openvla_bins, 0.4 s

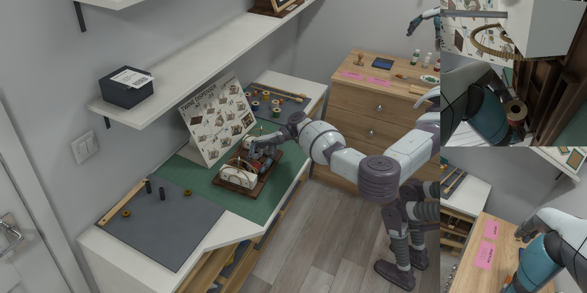R 1028 -556 1751, 0 78 63, -69 -45 57, 119, tips 21 -14 152, 30 130 154, 6 130 155. L 146 83 1434, -38 90 -21, 88 28 -37, 22, tips 22 -28 153, 22 -86 155, 9 -56 78. Base. Camera 1034, -1 -78 -63

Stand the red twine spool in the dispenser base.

128 128 128 128 128 128 255 128 128 128 128 128 128 128 128 128 128 130 127 130 131 131 15 128 128 128 128 128 128 128 128 128 128 128 128
